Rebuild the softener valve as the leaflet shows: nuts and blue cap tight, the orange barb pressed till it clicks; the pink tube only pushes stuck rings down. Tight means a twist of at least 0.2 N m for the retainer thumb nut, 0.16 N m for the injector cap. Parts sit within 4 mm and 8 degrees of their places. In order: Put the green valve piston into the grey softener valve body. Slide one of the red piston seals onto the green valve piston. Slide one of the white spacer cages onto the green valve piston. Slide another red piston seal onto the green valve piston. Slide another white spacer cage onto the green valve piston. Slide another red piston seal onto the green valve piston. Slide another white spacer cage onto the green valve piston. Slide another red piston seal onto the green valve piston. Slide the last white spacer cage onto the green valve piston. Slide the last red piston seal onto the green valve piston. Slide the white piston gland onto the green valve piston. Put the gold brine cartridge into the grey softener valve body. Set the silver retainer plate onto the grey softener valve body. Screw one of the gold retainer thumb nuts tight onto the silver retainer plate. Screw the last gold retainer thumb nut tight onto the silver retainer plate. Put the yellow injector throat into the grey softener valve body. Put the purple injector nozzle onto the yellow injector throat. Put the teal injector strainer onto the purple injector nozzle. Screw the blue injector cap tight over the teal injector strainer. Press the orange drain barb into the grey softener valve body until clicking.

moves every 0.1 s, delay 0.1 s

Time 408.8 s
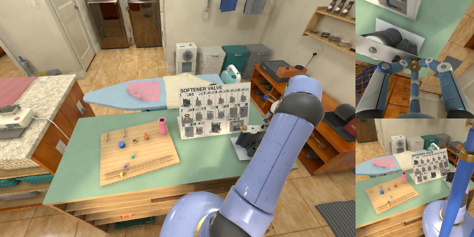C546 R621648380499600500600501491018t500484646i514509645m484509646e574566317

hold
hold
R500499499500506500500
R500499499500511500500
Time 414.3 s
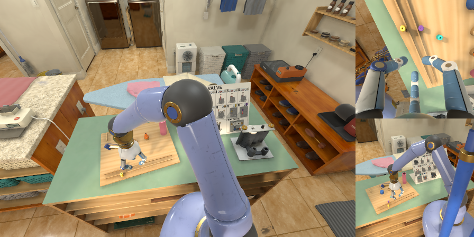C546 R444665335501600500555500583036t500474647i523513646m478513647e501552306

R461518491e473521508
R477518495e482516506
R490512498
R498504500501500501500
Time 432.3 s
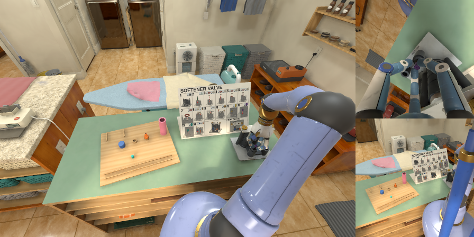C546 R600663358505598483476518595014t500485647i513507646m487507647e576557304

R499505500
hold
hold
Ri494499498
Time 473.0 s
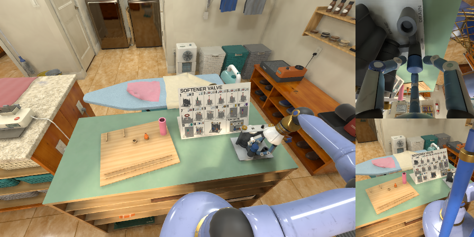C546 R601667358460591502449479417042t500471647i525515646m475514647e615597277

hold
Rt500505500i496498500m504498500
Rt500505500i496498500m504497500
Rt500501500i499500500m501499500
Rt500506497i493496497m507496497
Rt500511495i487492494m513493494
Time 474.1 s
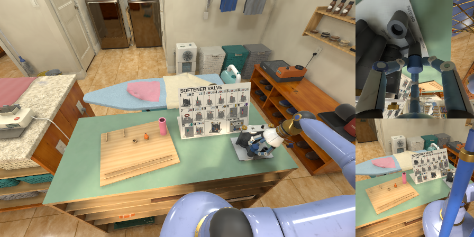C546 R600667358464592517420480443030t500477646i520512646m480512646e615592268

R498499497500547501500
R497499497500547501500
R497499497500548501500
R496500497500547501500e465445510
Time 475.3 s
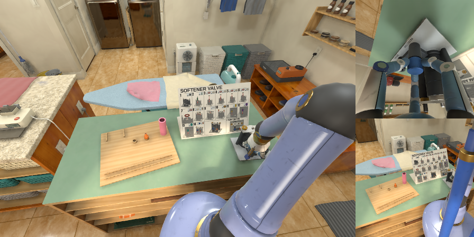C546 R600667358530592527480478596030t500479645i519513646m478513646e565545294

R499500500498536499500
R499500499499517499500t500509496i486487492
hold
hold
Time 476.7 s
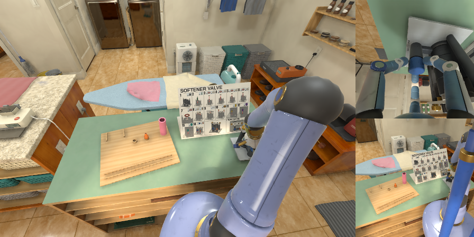C546 R600667358538592512520479596038t500475645i524515646m476515646e559547302

R500500500500495500500t500498500
R501500499500479500500t500497501m500500501
R501500498501462500500t500497501
R500500497501455501500m500499501
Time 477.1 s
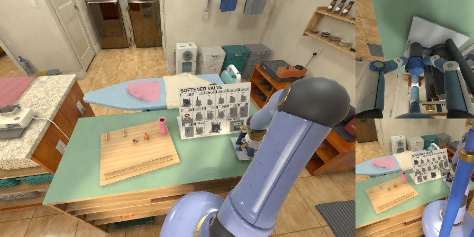C546 R600667358534592522491480598041t500473646i524515646m475515646e561545298

R500500498500453501500t500498500i501499500
R502500499501454501500t500499500
R502500500501455501500
R502499501502454501500m502500499
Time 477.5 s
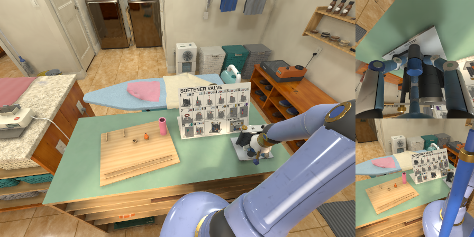C546 R600668357516592536438481576043t500471646i525514646m474514647e574547287

R503497502502452501500
R505496502502453501500
R504498502502453501500
R503500502502453501500m499500500
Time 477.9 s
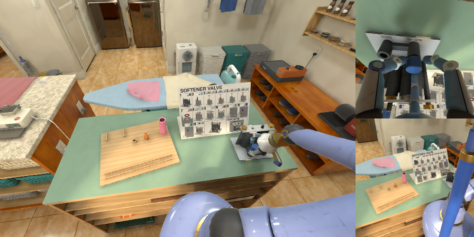C546 R600667358488592538404480519042t500471646i525514646m476514646e601566265

R502501502501453500500e528556502
R502501503500453500500
R501501503500453500500
R501501503500453500500
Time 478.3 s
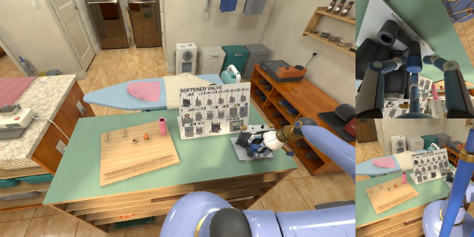C546 R601667358464591519419480445042t500471646i525514646m475514646e615592267

R500501503500456500500
R499500502500472500500
R499500501
R500500500499498499500
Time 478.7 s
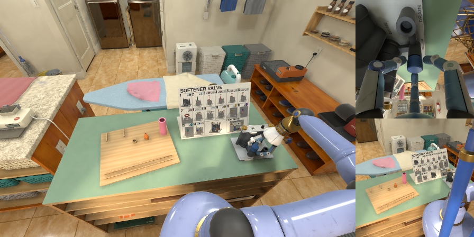C546 R600667358459591503449480417042t500471646i525514646m475514646e615598277

R500500500
hold
Rt500502500i498499500m502499500
Rt500504500i496498500m504498500
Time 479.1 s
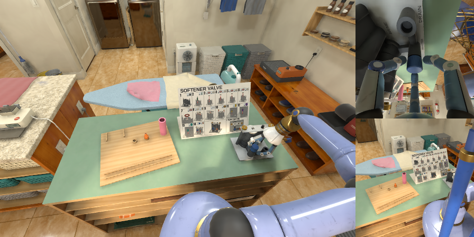C546 R601667358460591502449479417042t500472646i525514646m475514646e615597277

hold
Rt500504500i496498500m504498500
Rt500504500i496498500m504498500
Rt500499500m501500500
Rt500502499i497498499m504498499
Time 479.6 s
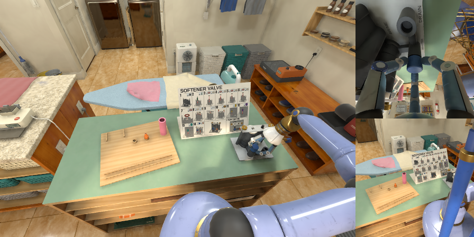C546 R600667358460591502449479417032t500476646i520512646m479512647e615597277

Rt500507497i491495496m510494496
Rt500513495i485491492m516491492
Rt500513495i484491492m516491492
R500500500500503500500
R500499499500519500500i485491493e501495482
R499499498500537500500m515491492
R498499497501546501500
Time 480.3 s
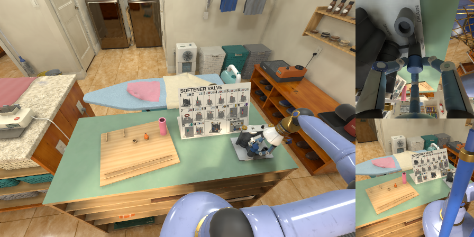C546 R600667358461592506439479423030t500477646i520512646m480512646e615596274

R498499497501547501500e493473468
R498500497500548501500
R497500497500547501500
R496500498500547501500
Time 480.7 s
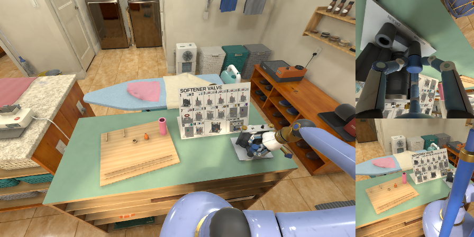C546 R600668358477592533403480487030t500477646i520511646m481512646e609579261

R496500498499547501500
R495501498499548501500
R495502498499548501500
R495503498499546501500e432455555
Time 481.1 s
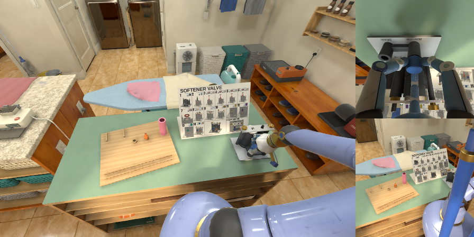C546 R600668358503592540417480553030t500477646i519511646m479511646e589554275

R496502498499546500500i489492494e433470554
R497500499499546500500e441483547
R498500500499548500500
R499500501498547499500t500510496i490489494m518490492
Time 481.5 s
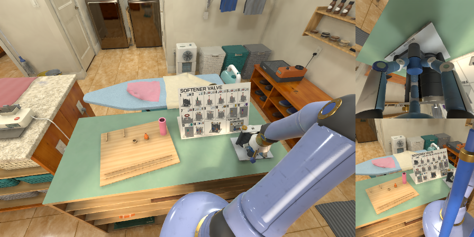C546 R600667358526592530469478593030t500478645i518513645m478513646e565545294

R499500501498545499500t500509496i489489494m519488491
R499500500499530499500
hold
R500500498499503499500
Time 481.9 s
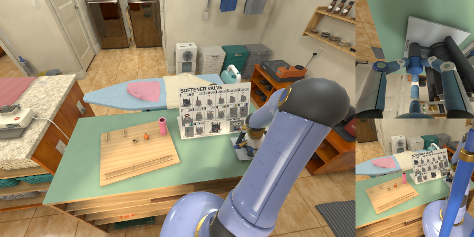C546 R600667358538592513520479596030t500478645i519512645m479513646e560547301

Ri487489493m516488491
hold
Rt500508497i489491495m513491494
Rt500503499i496497498m505496498
Rt500499500i501500500m500501500
Rt500499500i501500500m499500500
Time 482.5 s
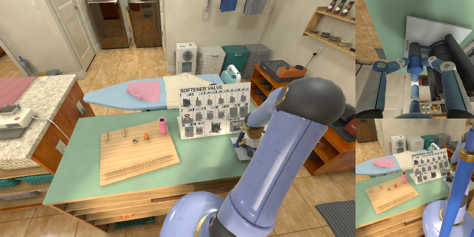C546 R600667359538592512521479596031t500478646i520513646m479513647e560547302

Rt500498500i501500500m499500500
Rt500497500i502500500m498500500
Rt500497500i502500500
R500500500m498500499
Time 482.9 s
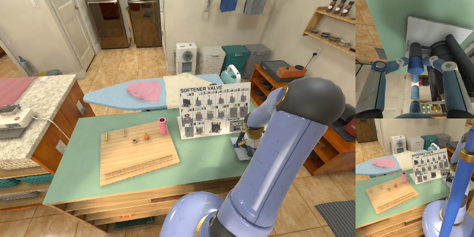C546 R600667358538592511521480596036t500476646i522514646m477515647e560547302

R500500500500498500500m499500500
R500500499500482500500e506497489
R500500498501464500500t500499500i501500500
R501499498501455501500t500498501
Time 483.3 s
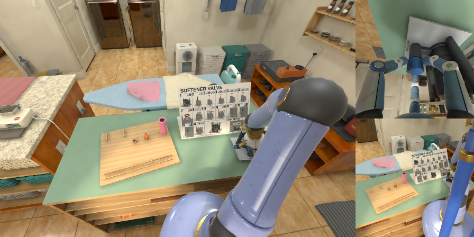C546 R600667358536592518503480598039t500474646i523514646m475515647e562546298

R500500498501453501500
R501500499501453501500
R502500499501455501500
R503499500501454501500
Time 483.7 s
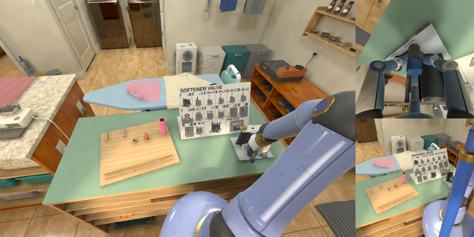C546 R599668358519592534447480582041t500472647i524514646m474515647e573546288

R503498501502454501500m501499499
R504496502503453501500
R504497502502453501500t500499500
R504499502501452500500i501500500
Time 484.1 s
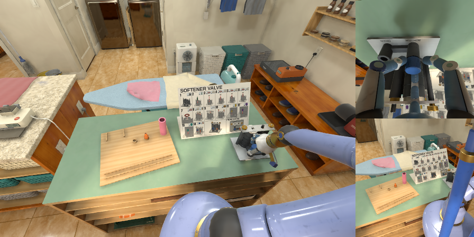C546 R600667358490592538405480522040t500472647i524514646m475514646e606572262

R503500502501453500500
R502501502500453501500e521548513
R502501503500453500500
R501501503500453500500
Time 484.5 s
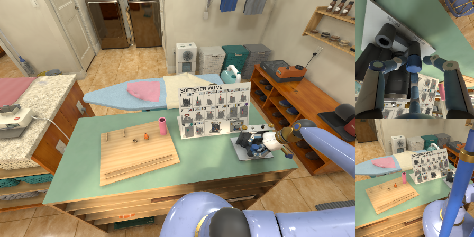C546 R601667358469592526409480463041t500471647i525514646m475514646e614588264

R500500503500454500500
R500500503500468500500
hold
R500500499499498499500
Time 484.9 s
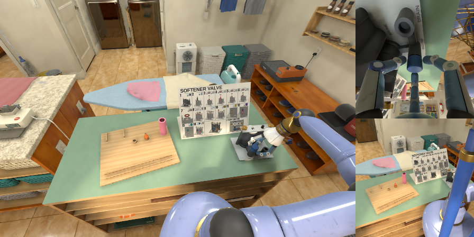C546 R601667358459591503449480417041t500471647i525514646m475514646e615598276

hold
R499500501500500500500t500502500i499500500m501500500
Rt500505500i497498500m503498500
hold
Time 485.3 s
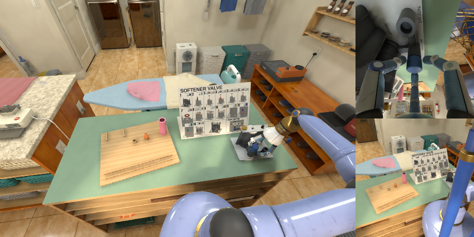C546 R601667358459591502449480417041t500472647i525514646m476514646e615598277

Rt500505500i497498500m503498500
Rt500505500i497498500m504498500
Rt500500499i496498501
Rt500502499i499500500m501499500
Rt500507497i493496497m507496497
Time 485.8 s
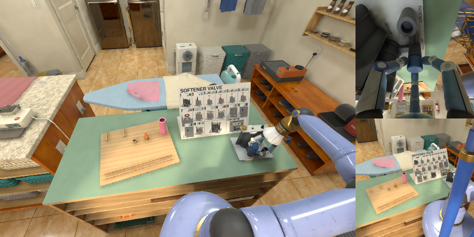C546 R601667358459591502449480417034t500475647i521512647m478512647e615598277

Rt500513495i487493493m513492493
Rt500515494i484491492m516491492
R500499499500501500500
R500499498500515500500t500513495e502499486
R499499497500534500500i486491493
R498499496500544501500
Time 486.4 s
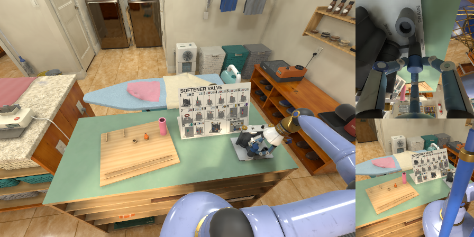C546 R600667358461592508436480426030t500478646i520512646m480512646e615596271

R498499496500548501500
R497499496500547501500
R496499496500547501500
R496500497500548501500e475451497
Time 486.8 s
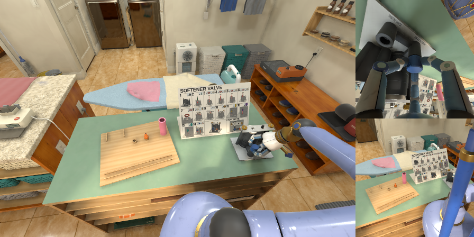C546 R600668358476592532403480483030t500477647i520510646m480512646e610580261

R495500497499548501500e465444512
R495501497499547501500e453439531
R494502497499547501500e440440547
R494503497499547501500e431450557
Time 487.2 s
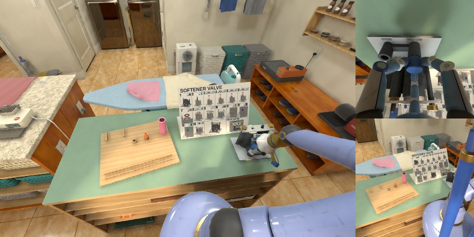C546 R600667358499592540412480543030t500477646i519511645m479511646e597562268

R495502498499548501500i489493494m517491492
R496500499499547500500
R497499500499547500500i491491495
R497499501499548499500
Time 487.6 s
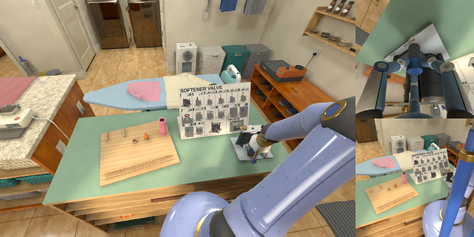C546 R600668358526592530467479592030t500480646i517513645m477513647e566545294

R498500501499547499500t500510496i490489495m519489491e484506526
R498500501499533499500
hold
Ri488489494m518487491
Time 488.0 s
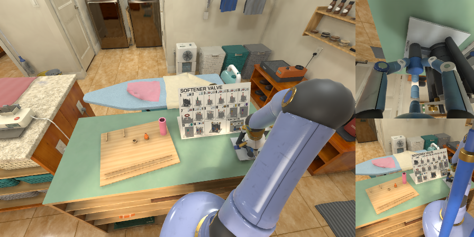C546 R599667358538592513518479596030t500480646i519513645m478514647e562547300

hold
Rt500508497i489491495m515489493
Rt500504498i495496498m507496497
Rt500499500i501500500m500501500
Ri501500500m499501500
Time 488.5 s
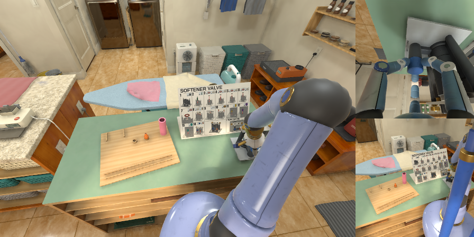C546 R599667358538592512520479596031t500479646i519513646m478514647e561547301

Rt500498500i502500500m499500500
Rt500497500i502500500m499500500
Rt500496500i503501500m498501500
Rm498501499
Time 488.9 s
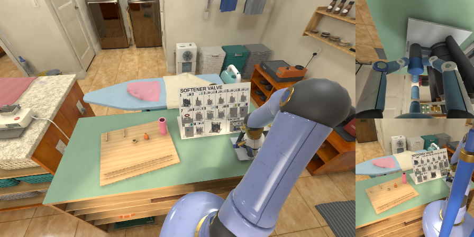C546 R599667358538592512520479596036t500477646i521514646m475516647e561547301

hold
Rt500497500m500499499
R501499500500499500500i501500500m501498500
R501499499500485500500t500497500
